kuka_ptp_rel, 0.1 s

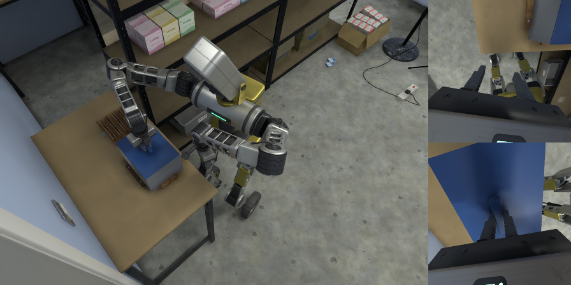R joints 115 63 -105 127 -77 89 -14, 341 -231 162, 0 0 -100, -97 23 0, 18. L joints 131 19 -106 127 -57 68 -113, 260 30 190, 0 0 -100, -48 -87 0, 60. Torso joints 416. Base. Camera 714 424 1295, -42 -32 -85, -58 82 -2

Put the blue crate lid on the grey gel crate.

R: PTP_REL {A1 0.08, A2 0.02, A3 0.05, A4 0.05, A5 0.07, A6 0.06, A7 0.04}
R: GRIP(37.4)
L: PTP_REL {A1 0.04, A2 -0.01, A3 0.03, A4 0.06, A5 0.01, A6 -0.02, A7 0.06}
